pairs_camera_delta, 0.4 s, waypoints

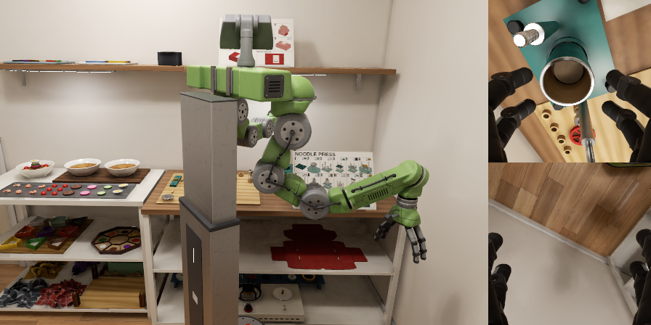R 512 278 1121, -2 95 30, -51 -27 82, 126, tips 18 -74 147, 18 74 147, -18 74 147, -18 -74 147. L 228 -94 1930, -1 95 30, -38 28 -88, 71, tips 18 43 146, 18 -44 146, -18 -44 146, -18 44 147. Base. Camera 1522, 1 -95 -30

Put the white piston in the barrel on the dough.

R: position x=+0 y=+0 z=+0 | L: position x=-63 y=-39 z=-6 rotation rx=+0.1 ry=+4.1 rz=+1.3 grip=-15 thumb thumb_x=+0 thumb_y=-9 thumb_z=+0 index index_x=+0 index_y=+12 index_z=+0 middle middle_x=+0 middle_y=+12 middle_z=+0 ring ring_x=+0 ring_y=-11 ring_z=+0 | base forward=+0 left=+0 turn_left=+0.0
